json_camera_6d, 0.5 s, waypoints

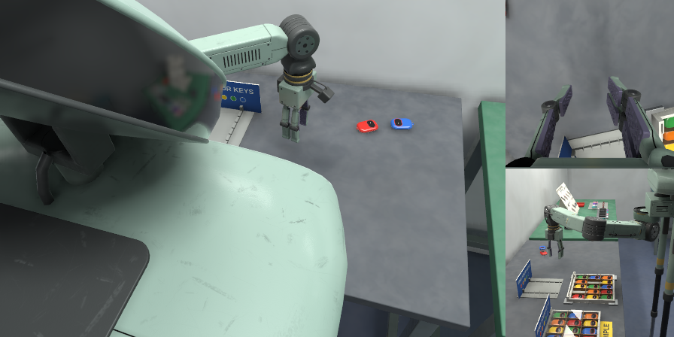R 112 -106 954, 8 65 75, -56 65 -51, 52. Base. Camera 736, -9 -65 -75
{"arm": {"position": [0.112, -0.106, 0.954], "rotation": [0.822, 0.382, -0.422, -0.563, 0.653, -0.507], "gripper": 0.052}, "base": [0.000, 0.000, 0.000]}

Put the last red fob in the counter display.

{"arm": {"position": [0.254, -0.136, 0.983], "rotation": [0.996, -0.063, -0.056, 0.011, 0.756, -0.654], "gripper": 0.052}, "base": [0.000, 0.000, 0.000]}
